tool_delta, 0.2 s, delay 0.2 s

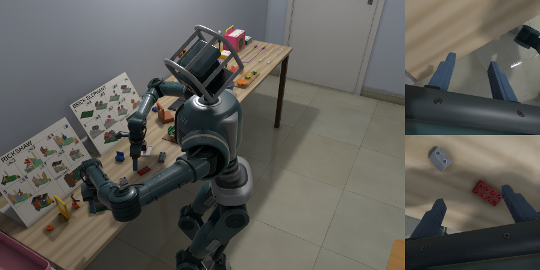R -330 1109 1326, -12 99 0, -4 0 100, 86. L -409 1064 992, 1 100 -2, 96 -1 26, 50. Base. Camera 1194, -1 59 81, 100 2 0

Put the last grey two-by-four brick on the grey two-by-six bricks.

R429576497498489513500 L500500500 B500500500
